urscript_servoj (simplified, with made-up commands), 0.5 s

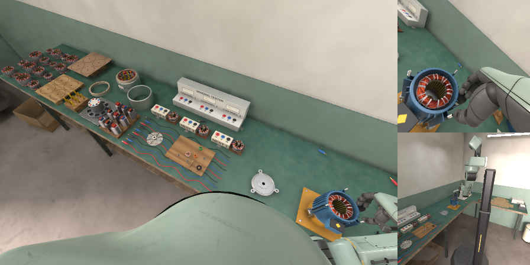R joints 66 36 67 33 -85 -64, 459 -543 175, 1 -3 -100, 100 0 1, 39, tips 19 27 148, 31 85 150, 8 85 150, -13 49 79. Torso joints 753. Base. Head 19 54. Camera 97 26 924, 55 19 -81, 33 -94 0
servoj([1.1434, 0.6341, 1.1625, 0.5828, -1.4799, -1.1085])
rq_move(168)
set_thumb([0.019, 0.027, 0.148])
set_index([0.031, 0.085, 0.150])
set_middle([0.008, 0.085, 0.150])
set_ring([-0.013, 0.049, 0.079])
set_torso([0.753])
set_base([0.000, 0.000, 0.0000])
set_head([0.3359, 0.9497])

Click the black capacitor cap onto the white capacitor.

servoj([1.1416, 0.6376, 1.1087, 0.5737, -1.4447, -1.1299])
set_middle([0.009, 0.085, 0.150])
set_ring([-0.013, 0.048, 0.079])
set_torso([0.752])
set_base([0.000, 0.000, -0.0003])
set_head([0.3333, 0.9502])
